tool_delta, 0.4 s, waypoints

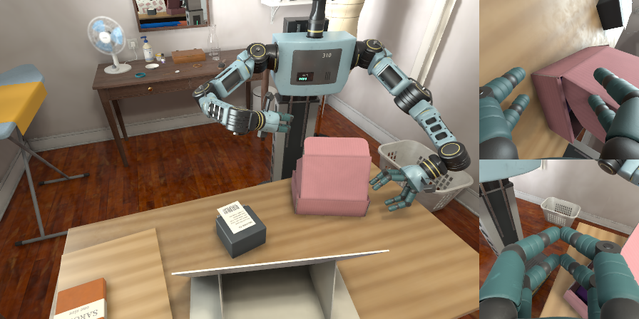R 155 474 855, 75 35 56, 63 -13 -77, 0, tips 19 -5 131, 19 7 131, -19 7 131, -19 -6 131. L 448 633 655, -77 64 -4, -63 -73 27, 76, tips 19 46 131, 19 -45 131, -19 -46 131, -19 45 131. Base. Camera 1520, -1 60 80, 100 2 0

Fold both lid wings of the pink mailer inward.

R500499500500500500500t500502499i500496498m500496499r500505498 L500501500500500500501t500500500i500500500m500500500r500502500 B501500499
